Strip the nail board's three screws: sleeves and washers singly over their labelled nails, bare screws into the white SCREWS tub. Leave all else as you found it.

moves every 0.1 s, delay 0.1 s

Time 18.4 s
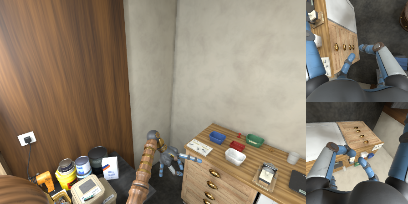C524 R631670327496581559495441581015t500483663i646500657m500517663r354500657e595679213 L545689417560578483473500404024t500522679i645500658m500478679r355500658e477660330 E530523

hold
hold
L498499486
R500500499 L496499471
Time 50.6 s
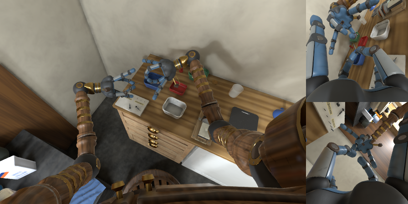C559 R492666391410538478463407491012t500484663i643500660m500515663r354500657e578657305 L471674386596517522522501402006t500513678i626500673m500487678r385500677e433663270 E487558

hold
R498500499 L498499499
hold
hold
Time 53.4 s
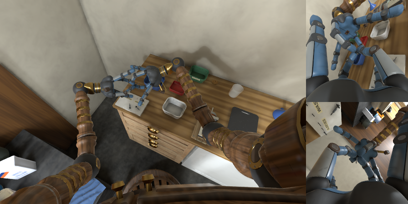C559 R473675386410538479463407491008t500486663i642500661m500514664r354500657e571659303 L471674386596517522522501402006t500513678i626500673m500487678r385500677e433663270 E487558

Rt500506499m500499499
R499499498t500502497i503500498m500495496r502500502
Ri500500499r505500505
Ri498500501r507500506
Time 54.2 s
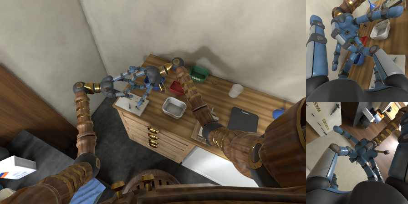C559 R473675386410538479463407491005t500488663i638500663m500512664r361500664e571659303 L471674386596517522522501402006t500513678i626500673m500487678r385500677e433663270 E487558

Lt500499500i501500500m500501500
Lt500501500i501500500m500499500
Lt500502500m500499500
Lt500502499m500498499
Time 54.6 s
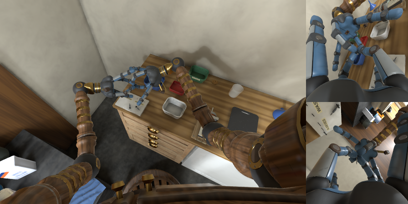C559 R473675386410538479463407491005t500488663i636500666m500512664r365500666e571659303 L471674386596517522522501402009t500514679i626500673m500486679r385500677e433663270 E487558

Lt500502499i501500499m500497499r498500499
Lt500506500i509500494m500493500r487500493
Li515500489m500494501r483500491
Ri498500501 Li513500491r479500487
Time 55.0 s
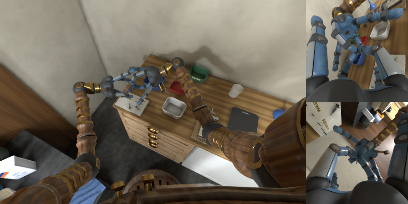C559 R472675386410538478463407491005t500488663i636500666m500512664r365500667e571659303 L471674386596517522522501402016t500518678i626500673m500483678r381500675e433663270 E487558

Li506500495r486500491
Li505500496r490500493
Li508500493r493500495
R502498499 L497499498i508500493r494500495
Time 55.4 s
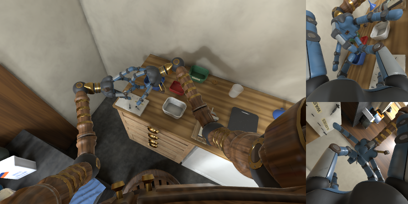C559 R472675386410538478463407491005t500488663i633500667m500512664r365500667e571659303 L471674386596517522522501402023t500522679i638500665m500479679r360500662e433663270 E487558

R506496500 L494498497
R512494502 L486498495500499500500
R518492503 L475498493500498500500
R524491503 L463499489500495500500
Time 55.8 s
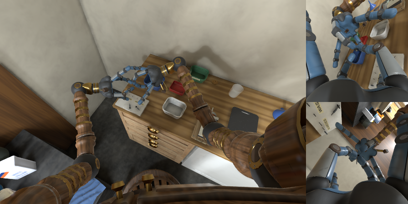C560 R475673387410538479463407492005t500488663i633500667m500512664r365500667e572659303 L468674385596517523523501403023t500522679i645500658m500479679r355500658e432663269 E487558

R529493501500503500500 L454500486500493500500
R537497497500508500500 L458501487500493500500
R547503490500513499500 L473500491500495500500
R554507485500517498500 L488499495
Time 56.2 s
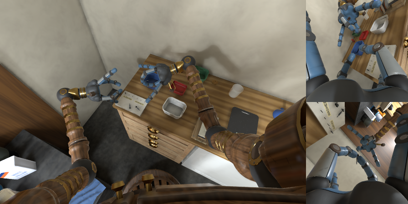C560 R489671388409538484463407494005t500488663i633500667m500512664r365500667e575661297 L450674381593517532532501405023t500522679i646500658m500479679r354500657e429665264 E487558

R557508482500519498500
R555509480500518498500
R553509478499518498500 L500500500
R552509475499518498500
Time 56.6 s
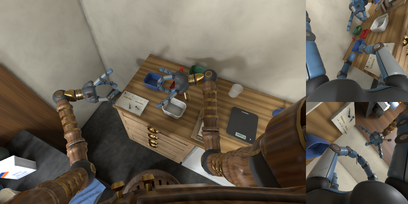C559 R514674382409540511460408504005t500488663i633500667m500512664r365500667e566669273 L446674381593517533533501406023t500522679i646500658m500479679r354500657e428665264 E487558

R552509472499517498500
R548511471499516497500
R541514471498515495500e466498474
R528522479495512491500e473497483
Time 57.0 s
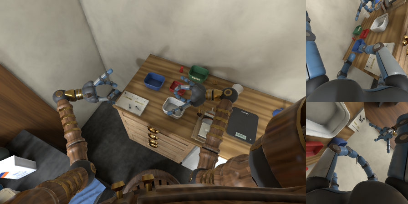C559 R537679371417543535460410517005t500488663i633500667m500512664r365500667e550671255 L446674381593517533533501406023t500522679i646500658m500479679r354500657e428665264 E487558

R510533491492506484500
R497536500489502479500
R493528503487500478500
R493517503487500477500
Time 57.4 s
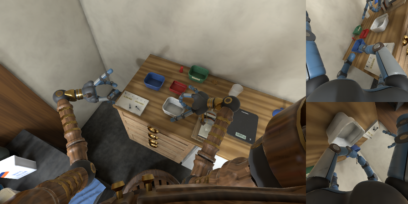C559 R544693366433563539445422531005t500488663i633500667m500512664r365500667e543670250 L446674381593517533533501406023t500522679i646500658m500479679r354500657e428665265 E487558

R495508502487500476500
R495504501487500477500
R494504502487500477500
R495504502489499480500
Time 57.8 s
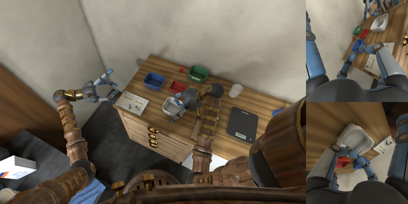C559 R542699367459588523423453544005t500488663i633500667m500512664r365500667e549671255 L446674381593517533533501406023t500522679i646500658m500479679r354500657e428665264 E487558

R497502502492499485500
R498501501495500491500
hold
hold
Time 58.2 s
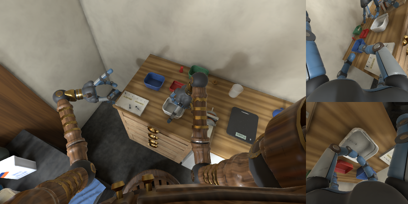C559 R542701368482598511415479549005t500488663i633500667m500512664r365500667e556671263 L446675381593517533533501406023t500522679i646500658m500479679r354500657e428665264 E487558

hold
R500499499500500500500
R500497499
R500486499503500500500
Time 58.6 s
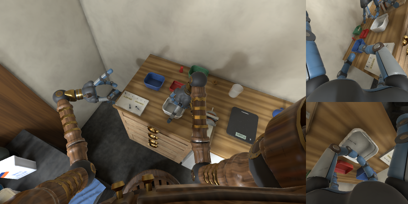C559 R541701368482598510415479549005t500488663i633500667m500512664r365500667e556671264 L446674381593517533533501406023t500522679i646500658m500479679r354500657e428665264 E487558

R499474499506500501500t500502499m501495496
R494465501511499502500
R486463505515497502500
R469476513513493500500
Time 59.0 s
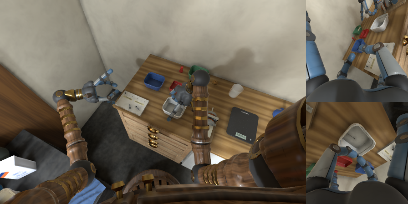C559 R540690368481596520415473546005t500487664i633500667m500512663r365500667e555671262 L446674381593517533533501406023t500522679i646500658m500479679r354500657e428665264 E487558

R454493521510491499500
R447502524508490498500 L500500500
R444505522508489498500t500503498m500496498
R442505519508488498500
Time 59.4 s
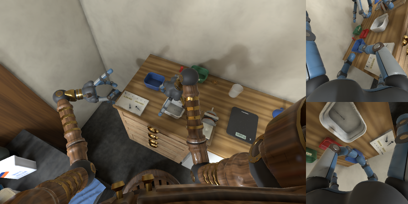C559 R522685378479592532410469530005t500487664i633500667m500512663r365500667e556671266 L446674381593517533533501406023t500522679i646500658m500479679r354500657e428665265 E487558

R442504517508488498500e509496527
R441504515508488498500
R442505514508488498500
R444507512507488497500
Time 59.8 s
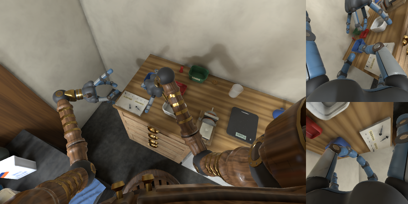C559 R496687386477589538405471510005t500487664i633500667m500512664r365500667e560669278 L447674381593517533534501406023t500522679i646500658m500479679r354500657e429665264 E487558

R451510510504489496500
R468516507494492493500
R485521504485496490500
R494524503481498488500
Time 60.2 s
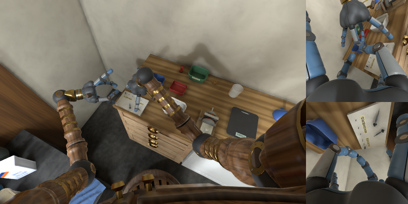C559 R476692391479591536402479495005t500487664i633500667m500512664r365500667e560663296 L447674381593517533534501406023t500522679i646500658m500479679r354500657e429665264 E487558

R498525502479499488500
R500526501481500490500
R500527500486500492500
R501526499492499495500
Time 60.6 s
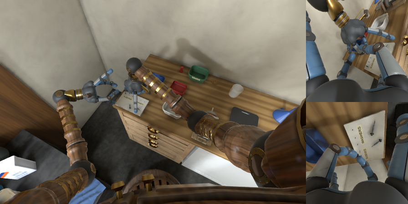C560 R474704391496600507400496497005t500487664i633500667m500512664r365500667e554652317 L447675380593517533534501406023t500522679i646500658m500479679r354500657e429665263 E487558

R501521499
R501514499
R502508499
R501503499
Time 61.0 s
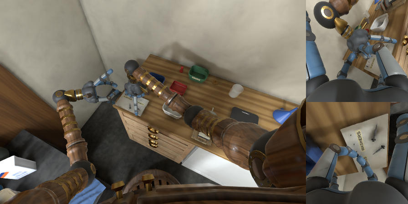C560 R475714391501600499400501497005t500487664i633500667m500512664r365500667e551650320 L447674380593517533533501406023t500522679i646500658m500479679r354500657e429665263 E487558

hold
hold
hold
hold
hold
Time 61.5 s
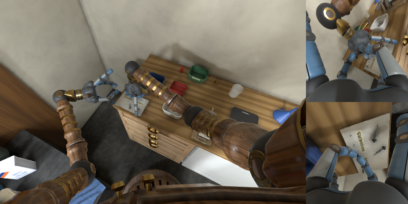C559 R475715391500600500400500497005t500487664i633500667m500512664r365500667e551650319 L447674380593517533533501406023t500522679i646500658m500479679r354500657e429665263 E487558

hold
R502499499
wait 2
Rt500504497m500497498
hold
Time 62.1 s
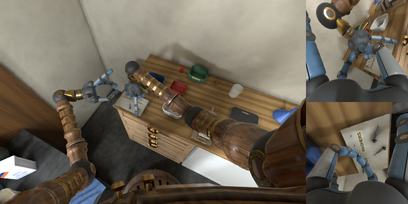C559 R475715391500600500400500497005t500487664i633500667m500512664r365500667e551650319 L447674380593517533533501406023t500522679i646500658m500479679r354500657e429665263 E487558

hold
hold
hold
hold
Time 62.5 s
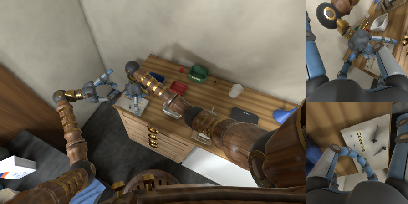C559 R475715391500600500400500497005t500488663i633500667m500513664r365500667e551650319 L447674380593517533533501406023t500522679i646500658m500479679r354500657e429665263 E487558

R500500499
R500502499
R500503499
R501504499
R501504499
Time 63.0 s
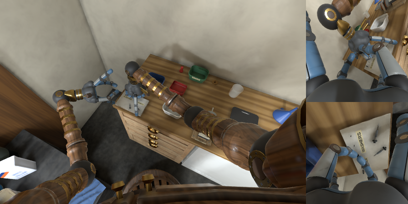C559 R475716391500600500400500497005t500488663i633500667m500513664r365500667e551650319 L447674380593517533533501406023t500522679i646500658m500479679r354500657e429665263 E487558

R501503499
hold
R501500499
hold
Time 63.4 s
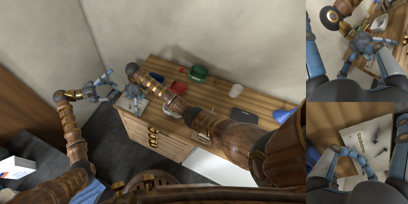C559 R475718391500600500400500497005t500488663i633500667m500513664r365500667e551650319 L447674380593517533533501406023t500522679i646500658m500479679r354500657e429665263 E487558

Rt500502498m500495496
Rt500502499m500496497
Rt500501500m500499499
Rt500499500m500501500
Rm500502500
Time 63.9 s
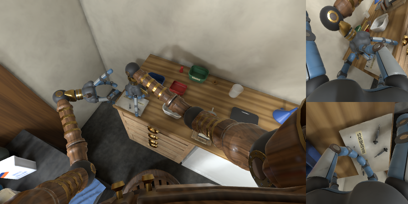C559 R475718391500600500400500497005t500488664i633500667m500513664r365500667e551650319 L447674380593517533533501406023t500522679i646500658m500479679r354500657e429665263 E487558

Rt500497499m500503500
Rt500494500i506500496m500506500r495500496
Rt500493500i509500493m500507499r492500494
Rt500495500i509500493m500505499r491500493
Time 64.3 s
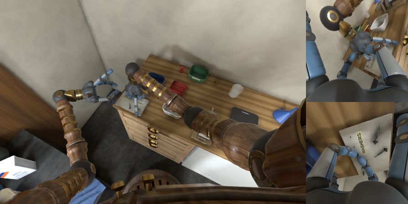C559 R475718391500600500400500497011t500485663i635500666m500516664r364500666e551650319 L447674380593517533533501406023t500522679i646500658m500479679r354500657e429665263 E487558

Ri506500495r494500495
Ri504500497r497500497
R500498499i503500498r498500498 L501500498500499500500
R500493499 L504504496498494501500
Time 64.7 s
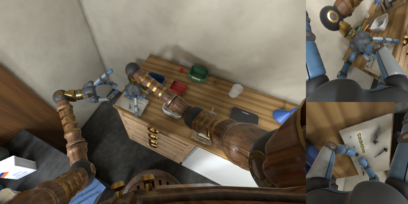C559 R475718391500600500400500497021t500480663i645500659m500521663r356500659e551650319 L447674380593517533533501406023t500522679i646500658m500479679r354500657e429665263 E487558

R502486499500500501500 L509509494495488503500
R508476500500500506500i501500499e513501500 L513513491492481505500
R516468500498498512500 L516517489491475506500
R525462502497497519500 L518519488491473506500
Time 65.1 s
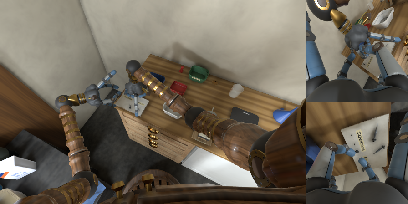C560 R476712391496600500400496497021t500480663i644500659m500521663r355500658e554651318 L450679379585525547549496413024t500522679i646500658m500479679r354500657e434669250 E487558

R531460503496496525500 L517519488491473506500
R532461504496496527500 L516519489491473506500
R530463505496496525500 L515518490491474505500
R526467504496496523500 L514516492492477505500
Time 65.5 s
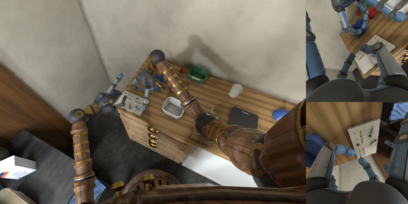C559 R486694393463593495408463492021t500480663i644500659m500521663r355500658e565656311 L455688376557541571580491441024t500522679i646500658m500479679r354500657e439671225 E487558

R523470503496497521500 L512514493493479505500
R522472503496497519500 L511513493494480504500
R521472503497497519500 L512513492494481504500
R521472502497497520500 L512513493493481505500
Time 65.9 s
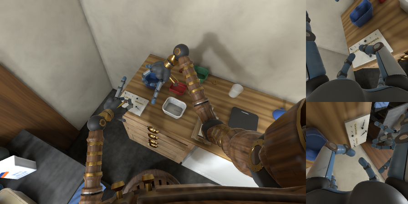C559 R496680394436576488424435490021t500480663i644500659m500521663r355500658e571657307 L460696373530553580595491470024t500522679i646500658m500479679r354500657e442670213 E487558

R522472502497497520500 L512514493493481505500
R524469503497497521500 L512516493493480505500
R524468503497497522500 L511518494493480505500
R517476502497497517500 L508516496495486504500
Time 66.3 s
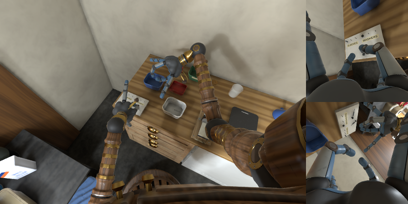C559 R505666395417553482448415490021t500480663i644500659m500521663r355500658e575656308 L464703370503562578600496499024t500522679i646500658m500479679r354500657e445670213 E487558

R509487500498498509500 L503513497497493502500
R502494499499499504500 L499508497
L498502498
hold
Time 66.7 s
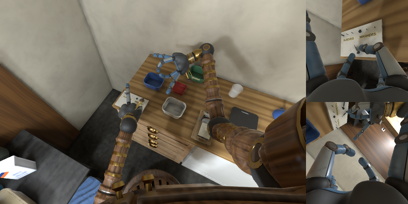C559 R510659396410538478463407491021t500480663i644500659m500521663r355500658e576655309 L466709369490566574599500513024t500522679i646500658m500479679r354500657e445670215 E487558

hold
hold
hold
hold
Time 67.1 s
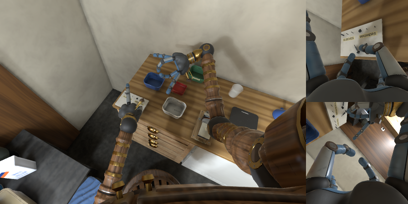C559 R510659396410537478464407491021t500480663i644500659m500521663r355500658e577655309 L466709369490566574599500513024t500522679i646500658m500479679r354500657e446670216 E487558

R497499498 L499499499
hold
hold
hold
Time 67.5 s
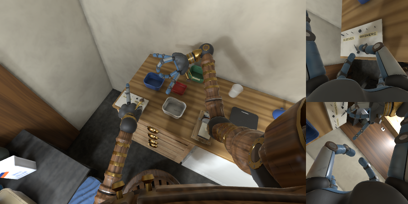C559 R509659396410537478464407491021t500480663i644500659m500521663r355500658e577655309 L466709369490566574599500513024t500522679i646500658m500479679r354500657e446670216 E487558

L497502501500499500500
L495506502
L494509504501498500500
L493510504
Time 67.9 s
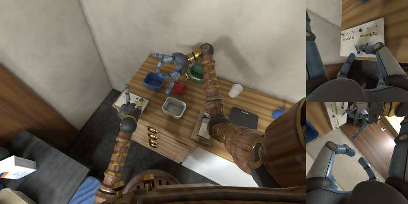C559 R509659396410537478464407491021t500480663i644500659m500521663r355500658e577655309 L465711370489566574599500514024t500522679i646500658m500479679r354500657e446670217 E487558

L495509502500499500500
R499499498 L498507500
L499506498
L499504498
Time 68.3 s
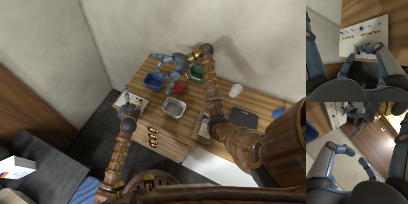C559 R509659396410537478464407491021t500480663i644500659m500521663r355500658e577655309 L463715371488566574599500516024t500522679i646500658m500479679r354500657e446670218 E487558

hold
hold
Lt500495500m500505500
hold
Lt500495500m500505500
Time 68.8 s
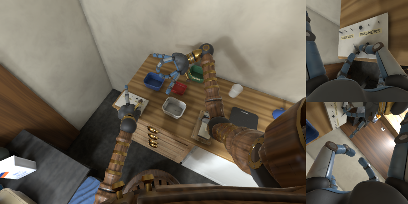C559 R509659396410537478464407491021t500480663i644500659m500521663r355500658e577655309 L463716371488566574599500516022t500521679i646500658m500479679r354500657e446670218 E487558

Lt500495500m500505500
L499500499t500494500m500505500
Lt500494500m500506500
Lt500495499m500501499
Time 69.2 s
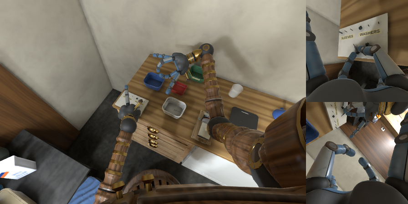C559 R509659396410537478464407491021t500480663i644500659m500521663r355500658e576655309 L463715371488566574599500516011t500515680i646500658m500485679r354500657e445670218 E487558

Lt500496497i499500501m500506496r501500501
Lt500493495i494500505m500511493r506500505
Lt500491494i492500506m500514492r508500506
Li492500506m500512493r508500506
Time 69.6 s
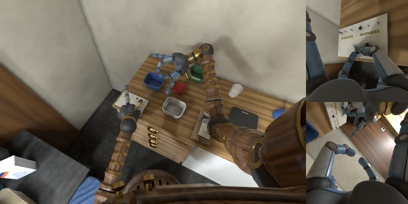C559 R509659396410537478464407491021t500480663i644500659m500521663r355500658e576655309 L463715371489566574599500516008t500514680i644500659m500487679r356500659e445670218 E487558

Li492500506r508500506
Li492500505r508500505
Li492500505r508500505
Li492500505r508500505
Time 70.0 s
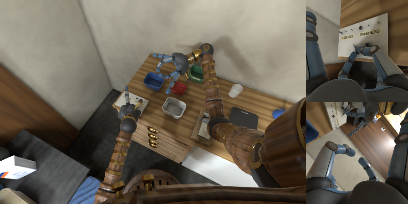C559 R509659396410537478464407491021t500480663i644500659m500521663r355500658e576655309 L463715371488566574599500516007t500514679i633500667m500487678r366500667e446670218 E487558

Rt500501499m500499499 L499499499i492500505r507500504
Rt500503498i500500499m500496497r502500502 L499496499i492500504r507500504
Rt500502500i502500498m500498500r499500500 L499490499501503500500t500492496i492500504m500510495r507500504
Rt500501500i502500498m500499500 L499483498503509498500t500495497i494500503m500506497
